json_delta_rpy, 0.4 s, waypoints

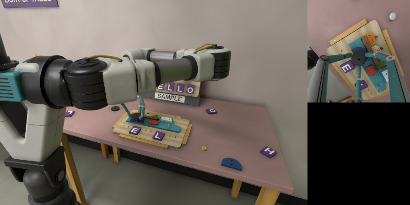R 422 -215 60, 0 -1 -100, 31 -95 1, 48, tips 0 -30 199, 27 15 199, -26 15 199. Base. Camera -341 -427 546, 87 14 -47, 15 -99 -1

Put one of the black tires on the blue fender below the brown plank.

{"arm": {"position": {"x": 0.4, "y": 0.9, "z": -5.7}, "rotation": {"roll": 0.5, "pitch": -0.1, "yaw": -0.5}, "grip": 0.19, "thumb": {"thumb_x": 0.0, "thumb_y": 4.0, "thumb_z": -0.7}, "index": {"index_x": -7.2, "index_y": -3.7, "index_z": -2.0}, "middle": {"middle_x": 6.8, "middle_y": -3.8, "middle_z": -1.4}}}
